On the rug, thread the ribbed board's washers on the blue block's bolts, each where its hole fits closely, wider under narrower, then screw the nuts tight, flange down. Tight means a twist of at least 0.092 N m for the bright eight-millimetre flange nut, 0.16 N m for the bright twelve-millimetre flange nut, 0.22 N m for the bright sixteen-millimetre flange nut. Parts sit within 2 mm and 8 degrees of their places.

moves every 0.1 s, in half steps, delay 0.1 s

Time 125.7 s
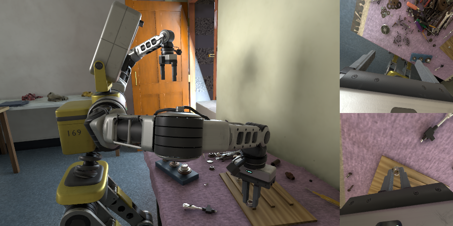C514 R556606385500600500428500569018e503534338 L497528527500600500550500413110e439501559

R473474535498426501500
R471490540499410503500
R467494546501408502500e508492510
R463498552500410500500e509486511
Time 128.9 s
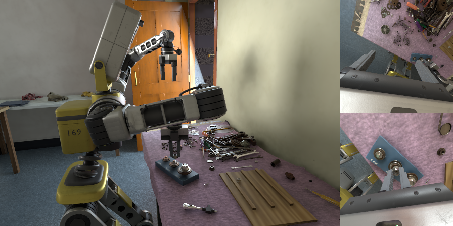C514 R502602453500600500600500501018e525530387 L497528527500600500550500413110e439501559

R497512497
R500510500
R500510500
R500506500
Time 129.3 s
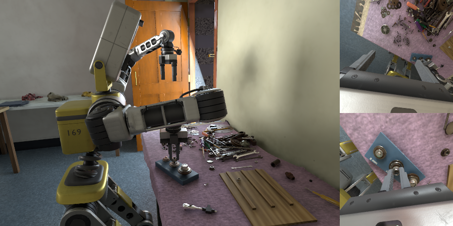C514 R501605452500600500600500503018e525532387 L497528527500600500550500413110e439501559

hold
hold
R500504500500544500500
R500504500500588500500e499494503
R500504500500604500500
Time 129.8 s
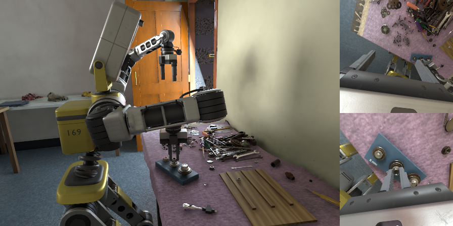C514 R501605452500600500600500499018e525532387 L497528527500600500550500413110e439501559

R500504500500606500500
R502504499500608500500e498492501
R502504499500608500500
R502504499500606500500
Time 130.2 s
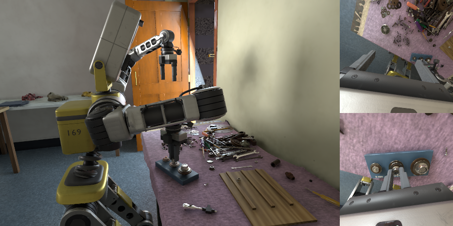C514 R501605452500600500563500422018e525530387 L497528527500600500550500413110e439501559

R502504499500606500500
R502504499500608500500
R502504499500608500500e497488503
R502504499500606500500
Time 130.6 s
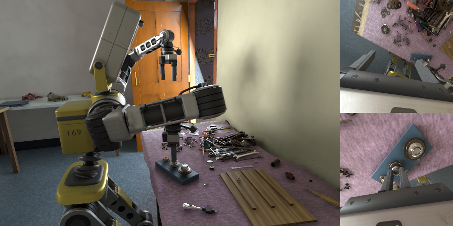C514 R501605452500600500488500401018e525530387 L497528527500600500550500413110e439501559

R502504499500606500500
R502504499500608500500
R502504499500608500500
R502504499500606500500e497486503
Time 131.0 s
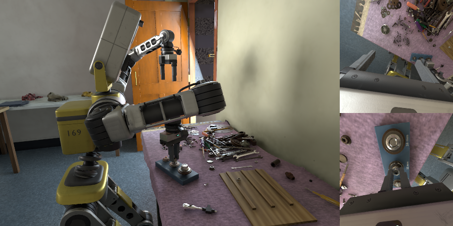C514 R501605452500600500420500440018e524528388 L497528527500600500550500413110e439501559

R502504499500606500500
R502504499500606500500
R502504499500608500500
R502504499500608500500
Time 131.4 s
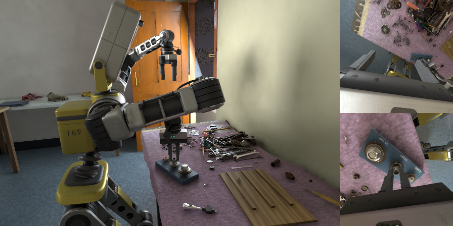C514 R501605452500600500400500505018e524525388 L497528527500600500550500413110e439501559

R500504500500606500500e496488506
R500504500500606500500
R500504500500606500500
R500504500500608500500
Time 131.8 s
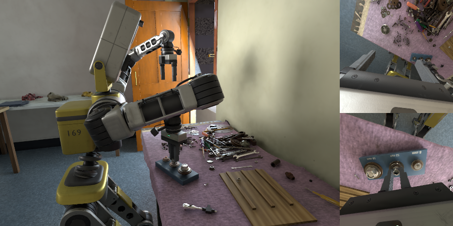C514 R501606452500600500434500575018e523523389 L497528527500600500550500413110e439501559

R500504500500608500500e496486506
R500504500500606500500
R500504500500606500500
R500504500500606500500
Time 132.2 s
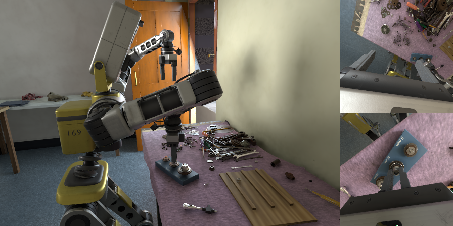C514 R501606452500600500518500598018e522520390 L497528527500600500550500413110e439501559

R500504500500600500500e494484507
R500504500500562500500
R500504500500522500500
hold
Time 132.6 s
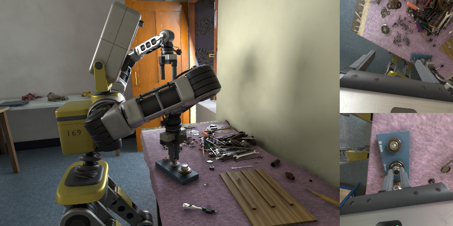C514 R501606452500600500575500567018e521518391 L497528527500600500550500413110e439501559

hold
R500504500500502500510
hold
R500502500500500500500
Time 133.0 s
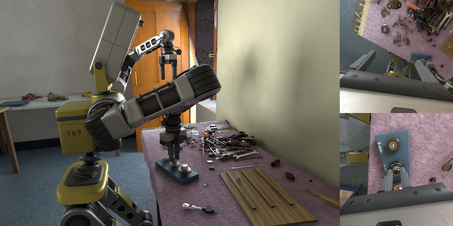C514 R501606452500600500576500565028e521518391 L497528527500600500550500413110e439501559

hold
R500500500500492500500
R500500500500456500500
R500498500500416500500
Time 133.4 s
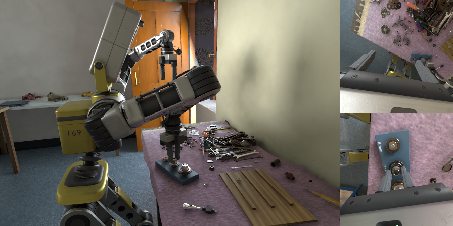C514 R501606452500600500575500567028e521518391 L497528527500600500550500413110e439501559

R500500500500398500500
R500500500500394500500
R500500500500394500500e503508497
R500500500500394500500
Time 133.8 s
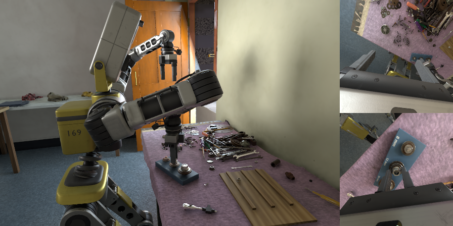C514 R501606452500600500513500599028e523521390 L497528527500600500550500413110e439501559

R501500502500394500500
R500500500500394500500
R502500499500394500500
R500500500500394500500e503506497
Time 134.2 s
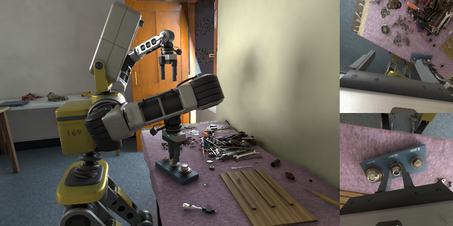C514 R501606452500600500437500578028e523524389 L497528527500600500550500413110e439501559

R500500500500396500500
R500500500500396500500
R500500500500394500500
R500500500500394500500
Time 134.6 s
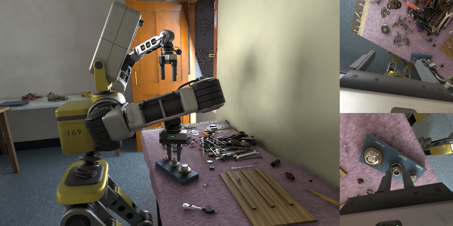C514 R501606452500600500400500509028e524526388 L497528527500600500550500413110e439501559

R500500500500394500500e500504500
R500500500500394500500
R500500500500394500500
R500500500500394500500
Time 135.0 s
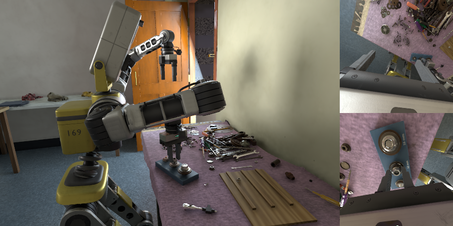C514 R501606452500600500418500442028e524528388 L497528527500600500550500413110e439501559

R500500500500394500500
R500500500498394501500e501502502
R500500500500396500500
R500500500500396500500
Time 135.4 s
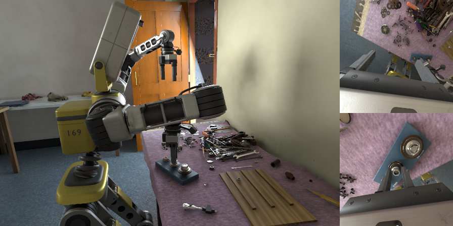C514 R501606452500600500495500400028e525530387 L497528527500600500550500413110e439501559

R500500500500394500500
R500500500500394500500e500502500
R500500500500394500500
R500500500500402500500
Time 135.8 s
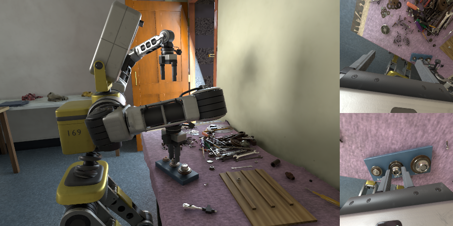C514 R501606452500600500561500421028e525531387 L497528527500600500550500413110e439501559

R500500500500440500500
R500500500500478500500
hold
R500500500500500500472
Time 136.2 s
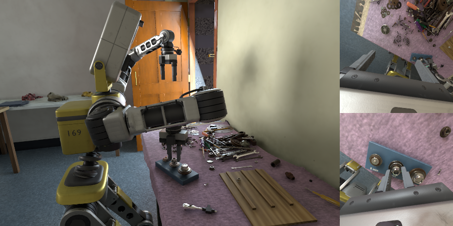C514 R501606452500600500594500466028e525532387 L497528527500600500550500413110e439501559

hold
hold
hold
R500500500500508500500
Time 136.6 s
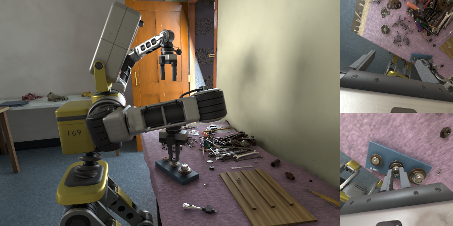C514 R501606452500600500594500467018e525532387 L497528527500600500550500413110e439501559

R500500500500546500500
R500500500500586500500e499490503
R500500500500602500500
R502500499500606500500
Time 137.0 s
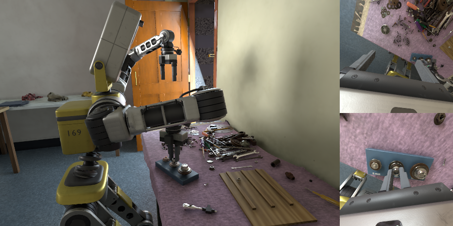C514 R501606452500600500578500437018e525531387 L497528527500600500550500413110e439501559

R502500499500606500500
R502500499500606500500e497490503
R502500499500608500500
R502500499500608500500
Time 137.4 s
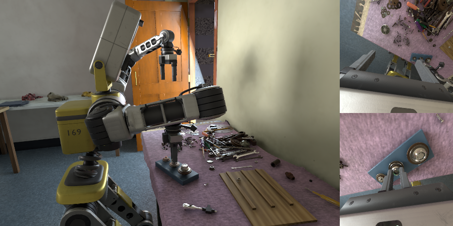C514 R501606452500600500519500402018e525530387 L497528527500600500550500413110e439501559

R502500499500606500500
R502500499500606500500e497488503
R502500499500606500500
R502500499500606500500
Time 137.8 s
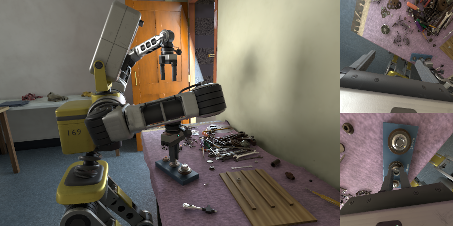C514 R501606452500600500434500425018e525528388 L497528527500600500550500413110e439501559

R502500499500606500500
R502500499500606500500e496486502
R502500499500608500500
R502500499500608500500
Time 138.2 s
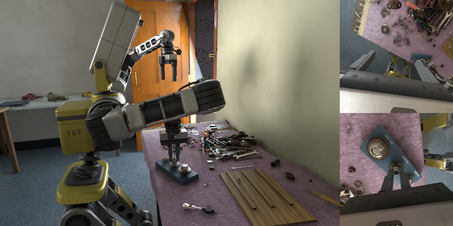C514 R501606452500600500400500496018e524526389 L497528527500600500550500413110e439501559

R500500500500606500500
R500500500500606500500
R500500500500606500500e495484504
R500500500500606500500
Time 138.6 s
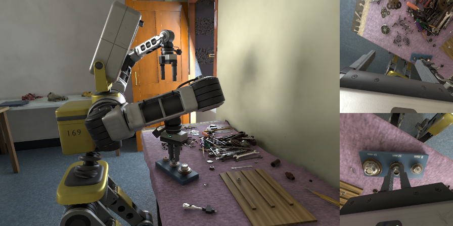C514 R501606452500600500429500570018e524525389 L497528527500600500550500413110e439501559

R500500500500606500500
R500500500500606500500
R500500500500606500500
R500500500500606500500e494482507
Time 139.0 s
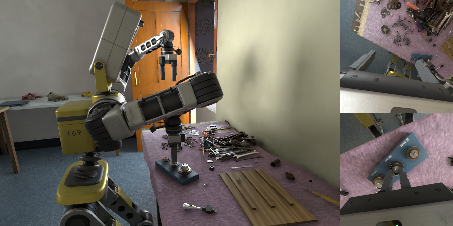C514 R501606452500600500491500600018e523522390 L497528527500600500550500413110e439501559

R500500500500608500500
R500500500500600500500
R500500500500562500500
hold
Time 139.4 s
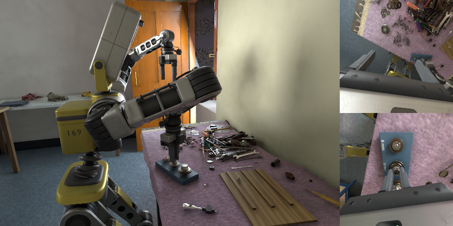C514 R501606452500600500572500569018e522519391 L497528527500600500550500413110e439501559

hold
hold
R500500500500500500510
hold
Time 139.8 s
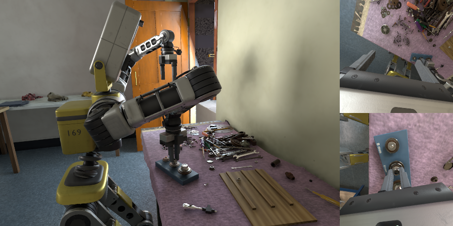C514 R501606452500600500578500562018e521518391 L497528527500600500550500413110e439501559

hold
hold
R500500500500476500500
R500500500500434500500
R500500500500404500500
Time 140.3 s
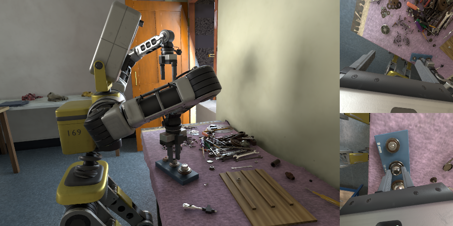C514 R501606452500600500574500568028e522519391 L497528527500600500550500413110e439501559

R500500500500394500500
R500500500500394500500e503508497
R500500500500394500500
R500500500500394500500
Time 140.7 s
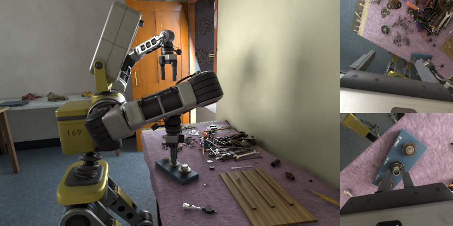C514 R501606452500600500506500600028e523522390 L497528527500600500550500413110e439501559

R500500500500394500500
R502500499500396500500
R500500500500396500500e502506499
R500500500500394500500
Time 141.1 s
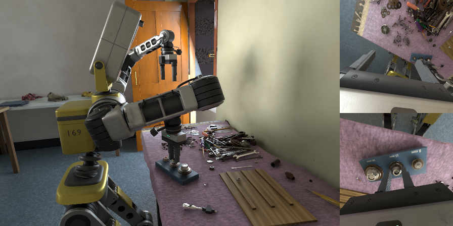C514 R501606452500600500433500574028e524525389 L497528527500600500550500413110e439501559

R500500500500394500500
R500500500500394500500
R500500500500394500500e501506497
R500500500500394500500
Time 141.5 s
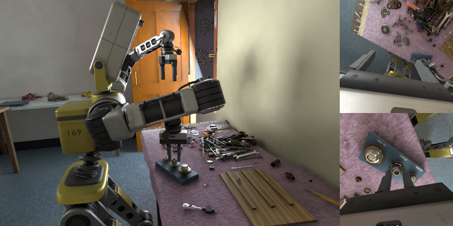C514 R501606452500600500400500502028e524527389 L497528527500600500550500413110e439501559

R500500500500394500500
R500500500501394502500
R500500500500394500500e501502497
R500500500500396500500
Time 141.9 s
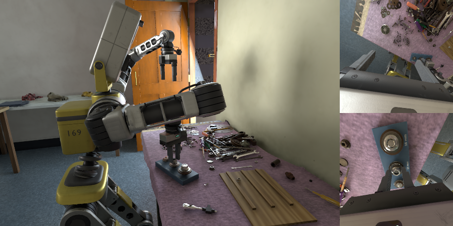C514 R501606452500600500429500429028e525529388 L497528527500600500550500413110e439501559

R500500500500394500500
R500500500500394500500
R500500500500394500500
R500500500500394500500e500500500
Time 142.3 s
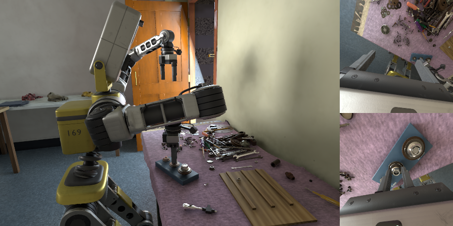C514 R501606452500600500502500400028e525530387 L497528527500600500550500413110e439501559

R500500500500396500500
R500500500500396500500
R500500500500394500500
R500500500500418500500
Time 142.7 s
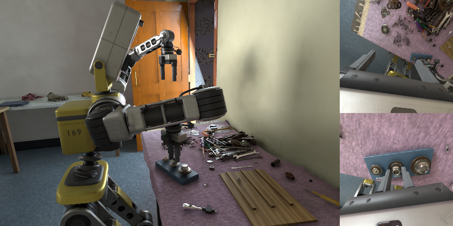C514 R501606452500600500573500432028e525531387 L497528527500600500550500413110e439501559

R500500500500460500500
hold
hold
R500500500499502498472
